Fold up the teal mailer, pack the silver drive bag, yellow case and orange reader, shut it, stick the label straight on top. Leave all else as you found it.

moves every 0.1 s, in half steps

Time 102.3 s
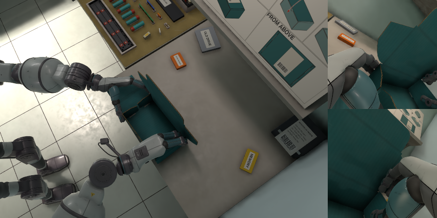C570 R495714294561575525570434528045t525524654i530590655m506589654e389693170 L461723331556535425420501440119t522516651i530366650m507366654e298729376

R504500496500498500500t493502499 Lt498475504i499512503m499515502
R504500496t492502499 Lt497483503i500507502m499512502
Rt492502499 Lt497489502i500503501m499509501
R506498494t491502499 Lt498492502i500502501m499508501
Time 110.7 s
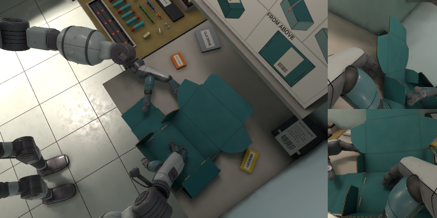C570 R482723286460580544585516550093t522504655i530615656m507619654e391701184 L487722331516529406402492481119t521514652i530370653m506370654e340701400

R506506504496500510500t499505500i500498500m498496501 L520502478
R506506504494500510500 L512502486
R508508506494500510500i500498500m498497501
R506508506494500510500t500504500i500498500m498497501
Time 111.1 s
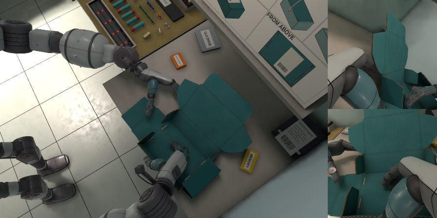C570 R484723287456579542585520549086t522507655i530613656m507615654e395700186 L489722328516530406402492480119t521514652i530370653m506370654e342701398

R506508504494500510500i500497499
Rt500504499m499498500
Rt500504499i500498499m499498500
Rt500506499i500497500m499497500
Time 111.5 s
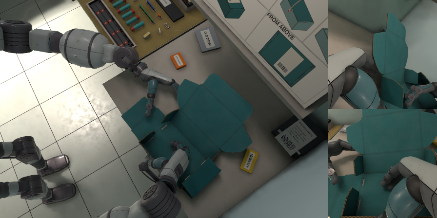C570 R485723288455579541584523549081t522510654i530609655m508612654e396699187 L489722328516530406402492480119t521514652i530370653m506370654e342701398

Rt500508500i500495500m498495501 L502500500
Rt500508500i500494500m498494501
Rt499508500i500495500m498493501
Rt499508499i500495499m499494500 L502502500
